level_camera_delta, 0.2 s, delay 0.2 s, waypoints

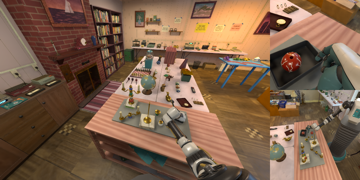R 385 689 532, -1 91 40, 100 0 1, 51, tips 15 2 124, 15 91 125, 6 44 74, -10 40 65, -22 39 59. Base. Camera 1556, 0 58 81, 100 0 0

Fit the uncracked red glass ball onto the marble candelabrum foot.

R477501441500499500499t500500500i500501500m500500500r500500501l500501499 B500500500
